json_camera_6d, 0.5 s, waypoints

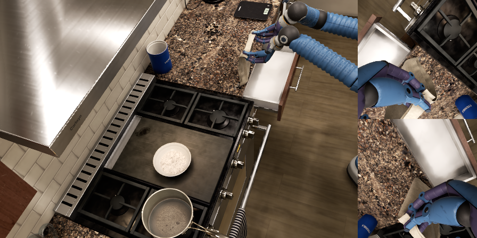R 382 -429 1676, -91 6 41, 37 58 73, 0, tips 14 35 144, 25 45 143, 6 48 144, -10 43 138. L 321 -315 1604, -83 -15 54, -35 -62 -71, 0, tips 14 -36 144, 23 -50 142, 6 -50 142, -11 -45 138. Camera 2310, -17 -59 -79
{"right": {"position": [0.382, -0.429, 1.676], "rotation": [0.198, -0.816, 0.544, 0.368, 0.576, 0.730], "gripper": 0.000, "thumb": [0.014, 0.035, 0.144], "index": [0.025, 0.045, 0.143], "middle": [0.006, 0.048, 0.144], "ring": [-0.010, 0.043, 0.138]}, "left": {"position": [0.321, -0.315, 1.604], "rotation": [-0.441, 0.771, -0.459, -0.347, -0.618, -0.705], "gripper": 0.000, "thumb": [0.014, -0.036, 0.144], "index": [0.023, -0.050, 0.142], "middle": [0.006, -0.050, 0.142], "ring": [-0.011, -0.045, 0.138]}}

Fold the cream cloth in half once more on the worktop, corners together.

{"right": {"position": [0.382, -0.429, 1.676], "rotation": [0.198, -0.815, 0.544, 0.368, 0.576, 0.730], "gripper": 0.000, "thumb": [0.017, 0.062, 0.139], "index": [0.020, 0.033, 0.135], "middle": [0.005, 0.037, 0.138], "ring": [-0.010, 0.042, 0.138]}, "left": {"position": [0.321, -0.315, 1.604], "rotation": [-0.442, 0.771, -0.458, -0.347, -0.618, -0.706], "gripper": 0.001, "thumb": [0.015, -0.047, 0.143], "index": [0.021, -0.043, 0.139], "middle": [0.006, -0.046, 0.140], "ring": [-0.010, -0.044, 0.137]}}
